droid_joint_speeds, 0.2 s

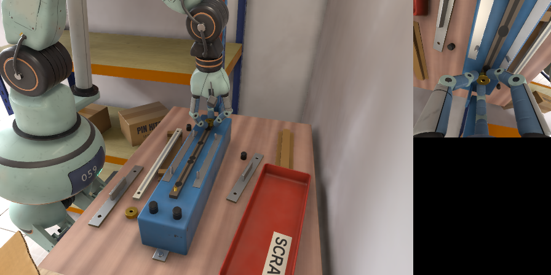R joints -11 8 118 9 43 -169, 374 108 102, -1 14 -99, -99 13 3, 19, tips 0 -16 146, 17 8 146, -17 7 147. Torso joints 208. Base. Camera 570 -490 453, -28 79 -54, 94 33 1

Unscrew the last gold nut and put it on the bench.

[0.12, -0.01, 0.00, 0.30, 0.05, 0.41, 0.96, 0.000, -0.057, 0.026, 0.076, 0.041, 0.040, -0.092, 0.021, 0.047, 0.000, 0.000, 0.000, 0.00]
